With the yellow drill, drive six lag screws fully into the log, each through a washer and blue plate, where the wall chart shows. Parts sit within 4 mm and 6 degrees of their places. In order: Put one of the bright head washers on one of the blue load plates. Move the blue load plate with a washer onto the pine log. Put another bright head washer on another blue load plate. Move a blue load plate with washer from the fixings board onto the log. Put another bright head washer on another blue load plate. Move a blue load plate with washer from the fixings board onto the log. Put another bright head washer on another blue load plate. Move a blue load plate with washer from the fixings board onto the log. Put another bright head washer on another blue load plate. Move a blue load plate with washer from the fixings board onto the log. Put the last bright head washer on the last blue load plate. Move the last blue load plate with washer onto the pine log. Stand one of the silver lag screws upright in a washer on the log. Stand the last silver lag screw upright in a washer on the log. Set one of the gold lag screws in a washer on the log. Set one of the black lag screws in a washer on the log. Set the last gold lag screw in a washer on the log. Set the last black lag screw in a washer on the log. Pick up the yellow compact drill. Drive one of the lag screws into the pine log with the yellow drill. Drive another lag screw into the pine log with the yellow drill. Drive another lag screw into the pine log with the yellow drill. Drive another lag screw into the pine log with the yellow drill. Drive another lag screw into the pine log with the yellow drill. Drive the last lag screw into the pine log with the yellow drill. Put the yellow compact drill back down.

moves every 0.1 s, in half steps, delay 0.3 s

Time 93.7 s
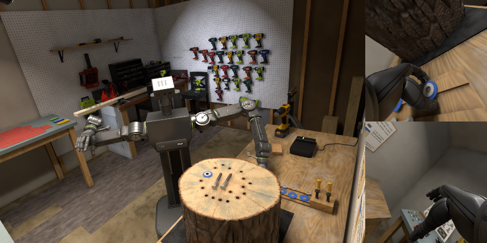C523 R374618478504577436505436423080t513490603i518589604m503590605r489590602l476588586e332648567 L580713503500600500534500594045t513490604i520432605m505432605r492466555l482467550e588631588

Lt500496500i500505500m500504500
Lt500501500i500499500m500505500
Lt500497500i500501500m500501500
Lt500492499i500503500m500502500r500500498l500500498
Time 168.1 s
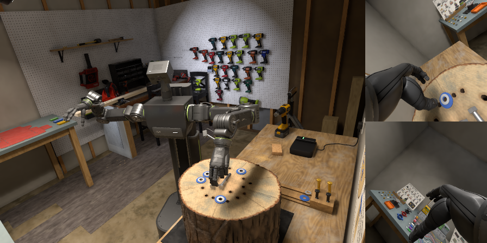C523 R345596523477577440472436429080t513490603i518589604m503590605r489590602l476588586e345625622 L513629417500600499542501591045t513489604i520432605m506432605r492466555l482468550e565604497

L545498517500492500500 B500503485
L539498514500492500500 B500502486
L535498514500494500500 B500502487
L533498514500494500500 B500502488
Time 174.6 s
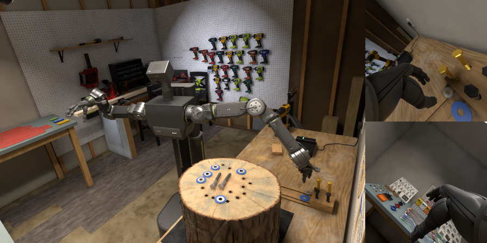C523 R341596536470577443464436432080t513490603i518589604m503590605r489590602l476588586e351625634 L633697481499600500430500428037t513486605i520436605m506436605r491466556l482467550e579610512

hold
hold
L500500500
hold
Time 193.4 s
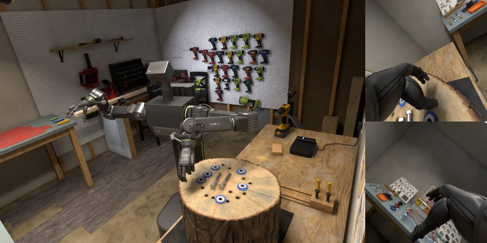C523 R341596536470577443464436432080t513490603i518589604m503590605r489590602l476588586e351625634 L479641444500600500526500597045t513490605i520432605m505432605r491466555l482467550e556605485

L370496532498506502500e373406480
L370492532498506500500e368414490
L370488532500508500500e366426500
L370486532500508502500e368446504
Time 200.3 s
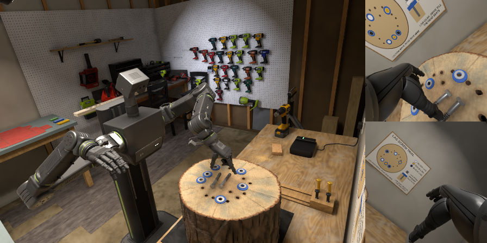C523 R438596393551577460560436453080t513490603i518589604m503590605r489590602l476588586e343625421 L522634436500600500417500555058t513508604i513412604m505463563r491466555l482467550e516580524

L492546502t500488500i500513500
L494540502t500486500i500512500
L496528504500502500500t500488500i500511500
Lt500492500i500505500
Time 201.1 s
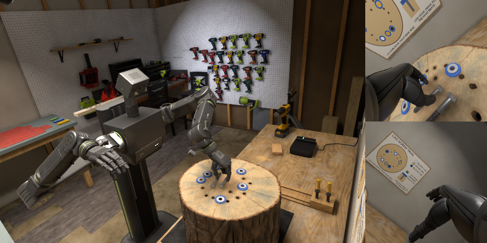C523 R438596393551577460560436453080t513490603i518589604m503590605r489590602l476588586e343625421 L521644436500600500418500557015t513479605i513440606m505463562r491466555l482467550e517585523

Lt501492498i501507498m500500499r500500499
Lt499502501i499497501r500499500
Lm500500501r500500501
Lm500500501r500500501
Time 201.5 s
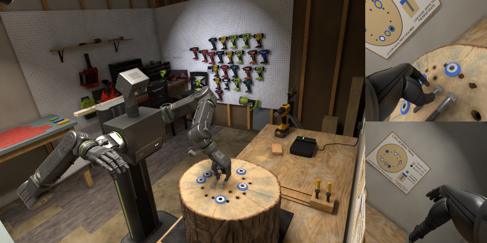C523 R438596393551577460560436453080t513490603i518589604m503590605r489590602l476588586e343625421 L521644436500600500418500557008t513476604i513447605m505464562r492466555l482467550e517585523

L500498506
L502498506
hold
hold
hold
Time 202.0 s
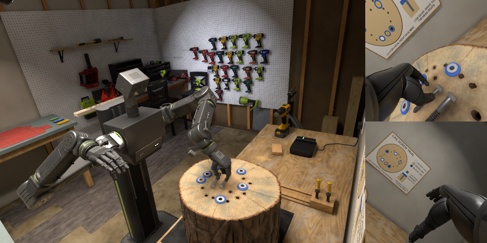C523 R438596393551577460560436453080t513490603i518589604m503590605r489590602l476588586e343625421 L521644436500600500418500557011t512477605i513444606m505464562r492466556l482467550e517585523

L500512502498498500500
L498522500
L498528498
L498526498500498500500e497510488
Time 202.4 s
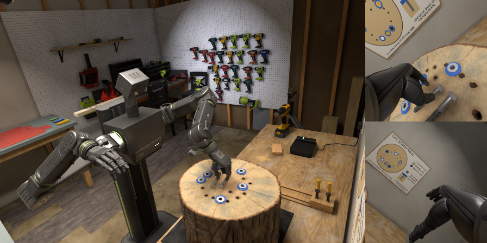C523 R438596393551577460560436453080t513490603i518589604m503590605r489590602l476588586e343625421 L521644436500600500418500557011t512478605i513444606m505463562r492466556l482467550e518585523

L498524500e495508488
L500520500500496500500
L500514500
hold
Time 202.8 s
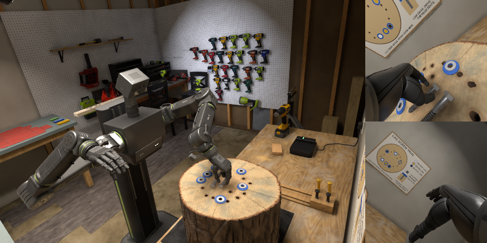C523 R438596393551577460560436453080t513490603i518589604m503590605r489590602l476588586e343625421 L521648435500600500417500556011t512478605i513444606m505463562r492466556l482467550e518587522

hold
hold
hold
Lt500493500i500506500
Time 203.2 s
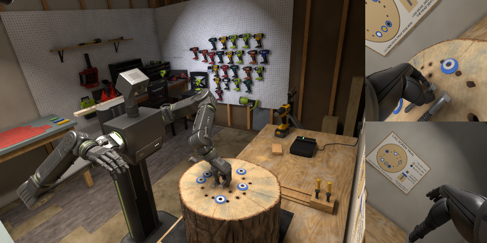C523 R438596393551577460560436453080t513490603i518589604m503590605r489590602l476588586e343625421 L521651435500600500416500554011t512478605i513444606m505463562r492466556l482467550e517587521

hold
Li501507500
Lt500500499i501507500
hold
Lt501494498i501505498
Lt501487497i501507497m500500498r500500498l500500498
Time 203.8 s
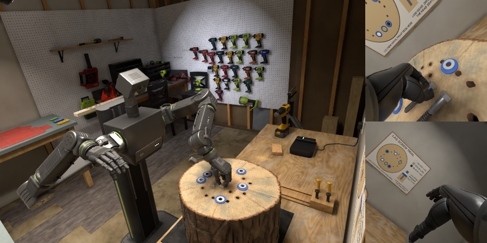C523 R438596393551577460560436453080t513490603i518589604m503590605r489590602l476588586e343625421 L521651435500600500416500555003t512472605i513450606m505463562r492466556l482467550e517587521

Lt502483495i502509495m500500497
Li502511496r500500497
Lt501488496i502513495m500500497l501500498
L500498504t501490497m500500497r500500498
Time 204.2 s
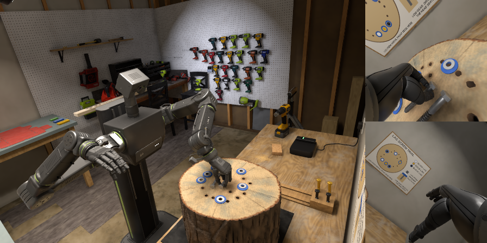C523 R438596393551577460560436453080t513490603i518589604m503590605r489590602l476588586e343625421 L521651435500600500416500555001t513471604i513452606m505463562r492466555l482467549e517587521

Lr500500498l501500498
hold
Lm500500497r500500498l500500498
L500494504
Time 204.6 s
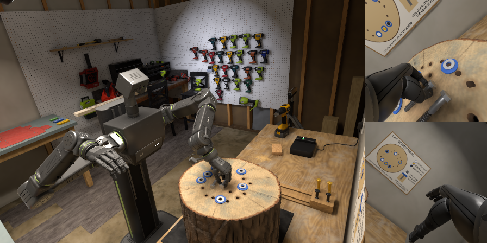C523 R438596393551577460560436453080t513490603i518589604m503590605r489590602l476588586e343625421 L521651435500600500416500555000t513469604i513452605m505463558r492466552l483467547e517587521

L500478504r500500498l500500498
L500454502m500500498r500499498l500499499
L500424504
L500402506498502502500e491460517
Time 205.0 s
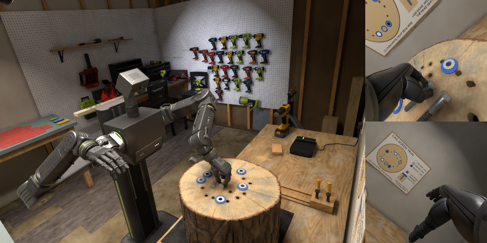C523 R438596393551577460560436453080t513490603i518589604m503590605r489590602l476588586e343625421 L521651435500600500416500555000t513469604i513453605m505463555r492467550l482467545e517587521

L499400518489506509500
L500412532483508517500t502488496i502510496m500499499r499499499l500499499
L501436544474512524500
L503458550472514530500
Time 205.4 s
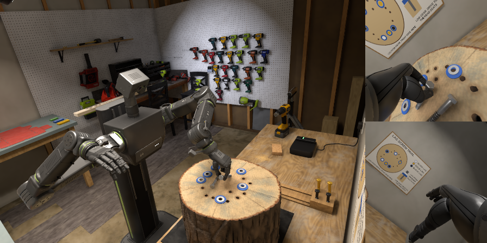C523 R438596393551577460560436453080t513490603i518589604m503590605r489590602l476588586e343625421 L521639435500600499416500555000t513470604i514454605m506463554r492466548l482466544e517582524

L503472550470514532500
L501478552468514532500
L501482552468514532500e542538595
L501486552468514532500e536542594
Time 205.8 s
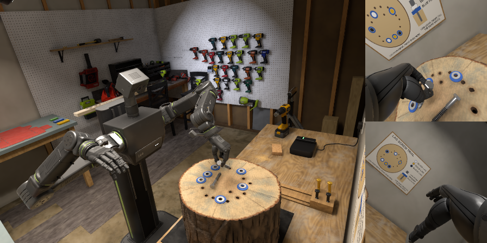C523 R438596393551577460560436453080t513490603i518589604m503590605r489590602l476588586e343625421 L520628441486598486420497561000t513469604i514454605m506462553r491465548l482465543e524582539

L501492552468514532500e531548590
L501494550468514534500e527554588
L503492550468516532500
L503490552468516532500
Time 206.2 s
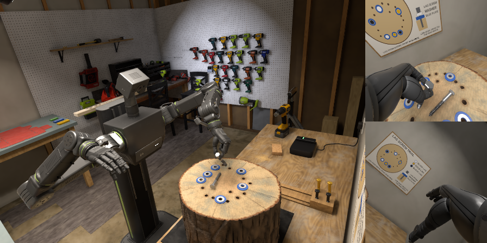C523 R438596393551577461560436453080t513490603i518589604m503590605r489590602l476588586e343625421 L520625449468590470426496567000t513469604i514454605m506462553r491465548l482465543e530588555

L501484552468514532500
L501480550468514532500
L501476546470514530500
L501476542472512528500
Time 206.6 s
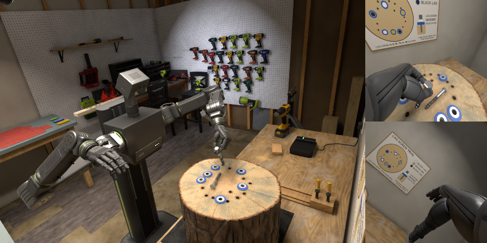C523 R438596393551577461560436453080t513490603i518589604m503590605r489590602l476588586e343625421 L519623456450576458433496574000t513467604i514455604m506462553r491465548l482465543e533598569

L500480534479510523500
L500484526483508519500
L499490516
L499494510
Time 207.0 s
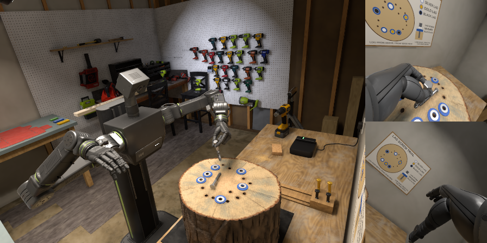C523 R438596393551577460560436453080t513490603i518589604m503590605r489590602l476588586e343625421 L519620463437560451438499579000t513467603i514455604m506462553r491465548l482465543e533604577

Lt503492497r500499499
hold
hold
hold
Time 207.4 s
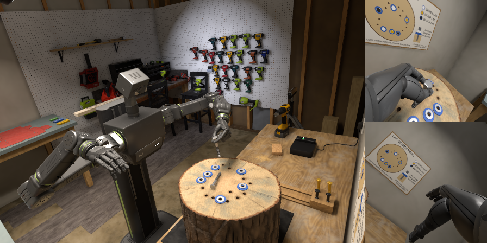C523 R438596393551577460560436453080t513490603i518589604m503590605r489590602l476588586e343625421 L519617466431551449441500581000t513466603i514455604m506462553r491465548l482465543e533609581

L496514506500500506500
L491532509499500510500
L487548513499500514500
L487552515499500516500
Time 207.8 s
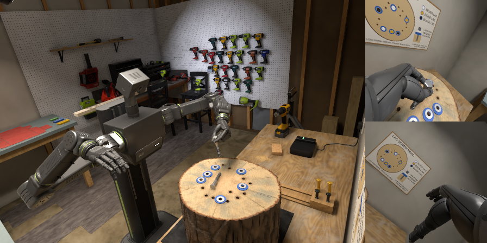C523 R438596393551577460560436453080t513490603i518589604m503590605r489590602l476588586e343625421 L519617466430551449441500581000t514466603i515456604m506462553r491464547l482465543e532609581

L489548513499500514500
L493538510499500510500e498514508
L496528506
L496520504
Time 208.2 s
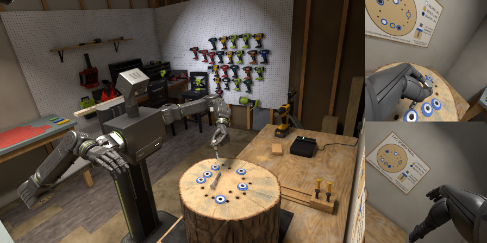C523 R438596393551577460560436453080t513490603i518589604m503590605r489590602l476588586e343625421 L517625467426545449441496581000t514466603i515456604m506462553r491464547l482465543e532614584

L498516502
L498514502
L498516502
L498516502t500493498
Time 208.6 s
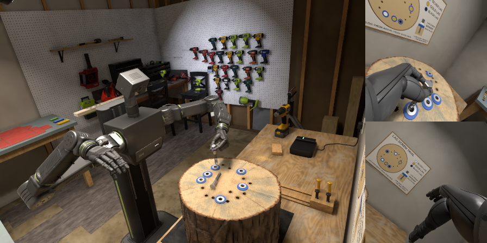C523 R438596393550577460560436453080t513490603i518589604m503590605r489590602l476588586e343625421 L516629468425542449441494581000t514466603i515456604m506462553r491464547l482465543e532615585

L498516502
L498514502
L498510502t498500502i499500502m500501510r500502509l500502507
hold
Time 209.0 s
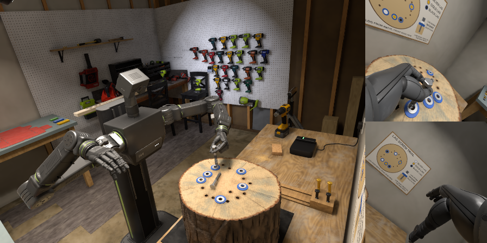C523 R438596393551577460560436453080t513490603i518589604m503590605r489590602l476588586e343625421 L516632468425542449442494581000t515465603i515457604m506462553r491464547l482465543e532616585

Lt499498501i500502501
Lt500497498i501504498r500500502
Lt501492496i502508496m500500499r500500499l501500499
Lt501488495i502512495m500500497r500500497l501500498
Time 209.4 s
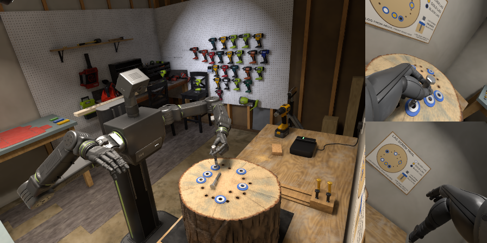C523 R438596393551577460560436453080t513490603i518589604m503590605r489590602l476588586e343625421 L516634468425542449442494581000t513467605i514455606m506463561r491466555l482467549e532617584

L500494502i501510496
L500482502i501510496m500500497r500500498l501500498
L500472502m500500497r500500498l501500498
L498464502r500500498
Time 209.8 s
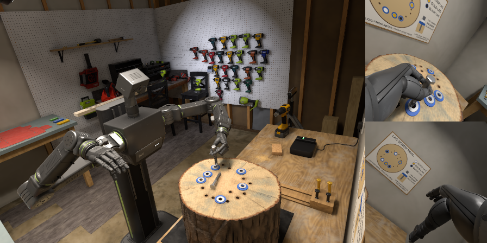C523 R438596393551577460560436453080t513490603i518589604m503590605r489590602l476588586e343625421 L516634468425542449442494581000t513465604i515457605m506463561r491466554l482467549e532617584

L498462502t502492497i502508497m500500497r500500498l500500498
L498464504t501493498i501507498r500500498l500500498
L498472502m500500498r500500498
L500482502t501496499i500504499m500499498r500499498l500499499
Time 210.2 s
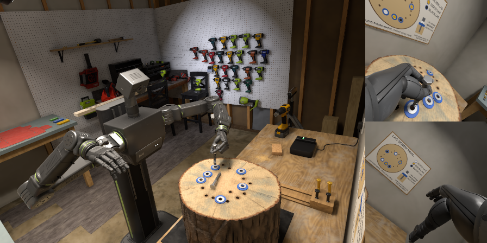C523 R438596393551577460560436453080t513490603i518589604m503590605r489590602l476588586e343625421 L516630468425542449441494581000t512465604i514457605m506463557r492466551l483467546e532615584

L500490502t501495498i501506498
Lt501493497i501507497
Lt502492497i502509496r500499499l500499499
Lt502490496m500500499
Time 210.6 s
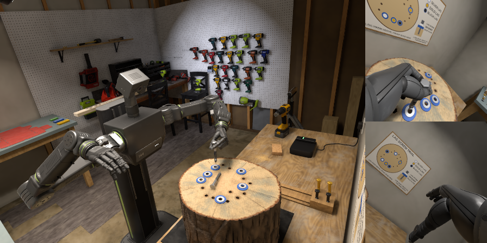C523 R438596393551577460560436453080t513490603i518589604m503590605r489590602l476588586e343625421 L516626468425542449442494581000t512466604i514456606m506463554r492466549l482466544e532614584

Lt502489496i502510496r500499499
hold
Lr500499499
hold
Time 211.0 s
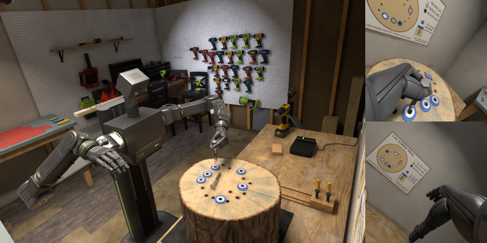C523 R438596393551577460560436453080t513490603i518589604m503590605r489590602l476588586e343625421 L516626468425542449442494581000t512465604i515457605m506462554r492465548l482465543e532613584

L498500502
L496504502
L496510500
L496512498
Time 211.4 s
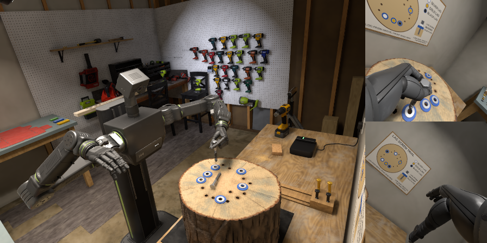C523 R438596393551577460560436453080t513490603i518589604m503590605r489590602l476588586e343625421 L516626468425542449442494581000t512465604i515457605m506462553r492464547l482465543e532614584

L496514498
L496514500
L496516500t503490496
L498516502
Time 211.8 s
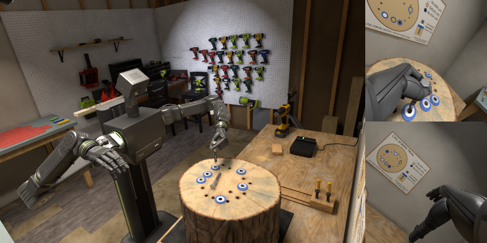C523 R438596393551577460560436453080t513490603i518589604m503590605r489590602l476588586e343625421 L516627468425542449442494581000t512465604i515457605m506462553r492464547l482465543e532614584

L498516502
L498516502i501511495
L496514502
L496514502
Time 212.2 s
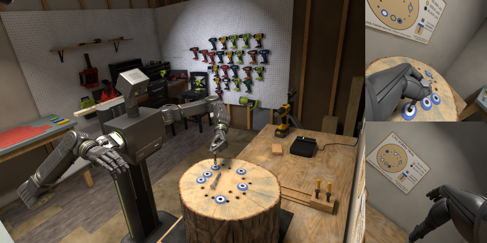C523 R438596393551577460560436453080t513490603i518589604m503590605r489590602l476588586e343625421 L515630467425542449442494581000t513465604i515457605m506462553r492464547l482465543e532615584

L494514500i502510496
L492514500
L492514500
hold
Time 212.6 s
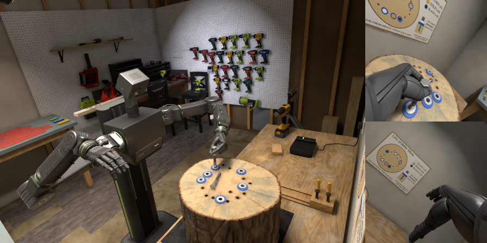C523 R438596393551577460560436453080t513490603i518589604m503590605r489590602l476588586e343625421 L515633467425542449442494581000t512465604i514458605m506462553r492464547l482465543e532616584

L496504502
hold
hold
hold
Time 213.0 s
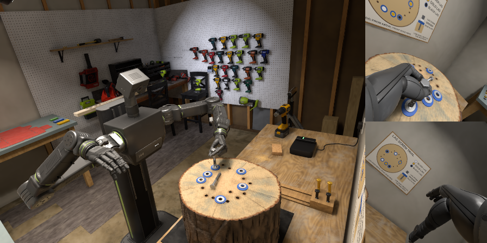C523 R438596393551577460560436453080t513490603i518589604m503590605r489590602l476588586e343625421 L514635467425542449442494581000t513465604i515457605m506462553r492464547l482465543e532617583

hold
Lt502492498i501508497
Lt501497499i500503499
Lt500501500i500499500
Lt500501500i500499500
Lt500502500i500498500
Lt500502500i500498500
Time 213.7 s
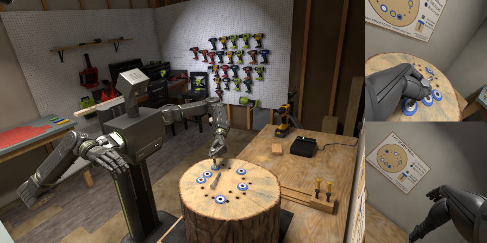C523 R438596393551577460560436453080t513490603i518589604m503590605r489590602l476588586e343625421 L514635467425542449442494581000t512465604i515457605m506462553r492464547l482465543e532617583

Lt500506500i499493500m500500501r500501501l500500501
Lt500512500i498488500m500501504r500501504l500501503
Lt500517500i498484500m500500505r500501503
Lt501513500i499487500r500502504l501502503
